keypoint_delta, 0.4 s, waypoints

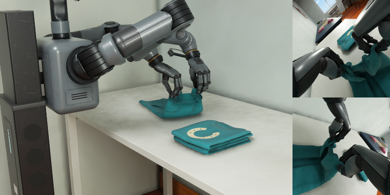R 95 389 1565, 0 100 0, 94 0 -35, 1, tips 19 43 121, 25 60 125, 6 60 126, -13 52 121. L 209 387 1613, 0 100 0, -47 0 89, 0, tips 16 -44 121, 25 -61 126, 6 -56 125, -13 -50 121. Base. Camera 507, -1 25 97, 100 3 0

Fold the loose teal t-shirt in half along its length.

R485495540502499499494500502t504530483i498474488m500486494r500500500 L483495544503501494502499493t506469483i498527488m500513494r500500500
